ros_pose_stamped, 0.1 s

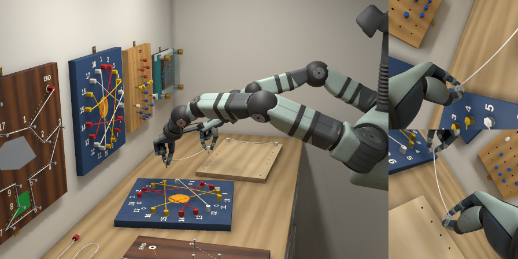R 649 54 910, 1 0 -100, 91 42 1, 2, tips 12 28 105, 13 48 105, 6 38 53, -8 36 47. L 704 248 907, 0 0 -100, -96 27 0, 3, tips 11 -27 104, 15 -47 106, 6 -38 53, -8 -35 47. Base. Camera -227 1615 1482, 49 -83 -27, -86 -51 -1
right_pose: {position: {x: 0.6493, y: 0.0538, z: 0.9104}, orientation: {x: 0.536, y: 0.844, z: 0.003, w: 0.003}}
right_gripper: {position: 0.0024}
right_thumb: {thumb_x: 0.0120, thumb_y: 0.0281, thumb_z: 0.1046}
right_index: {index_x: 0.0133, index_y: 0.0484, index_z: 0.1052}
right_middle: {middle_x: 0.0058, middle_y: 0.0378, middle_z: 0.0527}
right_ring: {ring_x: -0.0081, ring_y: 0.0356, ring_z: 0.0468}
left_pose: {position: {x: 0.7041, y: 0.2481, z: 0.9067}, orientation: {x: 0.606, y: -0.795, z: 0.002, w: 0.000}}
left_gripper: {position: 0.0025}
left_thumb: {thumb_x: 0.0109, thumb_y: -0.0274, thumb_z: 0.1041}
left_index: {index_x: 0.0152, index_y: -0.0471, index_z: 0.1058}
left_middle: {middle_x: 0.0057, middle_y: -0.0379, middle_z: 0.0529}
left_ring: {ring_x: -0.0082, ring_y: -0.0355, ring_z: 0.0470}
base: {forward: 0.0000, left: 0.0000, turn_left: 0.000}

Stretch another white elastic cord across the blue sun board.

right_pose: {position: {x: 0.6494, y: 0.0551, z: 0.9099}, orientation: {x: 0.536, y: 0.844, z: 0.003, w: 0.003}}
right_gripper: {position: 0.0000}
right_thumb: {thumb_x: 0.0134, thumb_y: 0.0423, thumb_z: 0.1000}
right_index: {index_x: 0.0153, index_y: 0.0359, index_z: 0.1004}
right_middle: {middle_x: 0.0057, middle_y: 0.0378, middle_z: 0.0525}
right_ring: {ring_x: -0.0081, ring_y: 0.0356, ring_z: 0.0467}
left_pose: {position: {x: 0.7048, y: 0.2500, z: 0.9058}, orientation: {x: 0.607, y: -0.795, z: 0.001, w: 0.000}}
left_gripper: {position: 0.0000}
left_thumb: {thumb_x: 0.0142, thumb_y: -0.0406, thumb_z: 0.0995}
left_index: {index_x: 0.0165, index_y: -0.0331, index_z: 0.0998}
left_middle: {middle_x: 0.0057, middle_y: -0.0379, middle_z: 0.0528}
left_ring: {ring_x: -0.0082, ring_y: -0.0355, ring_z: 0.0469}
base: {forward: -0.0045, left: 0.0278, turn_left: 0.058}
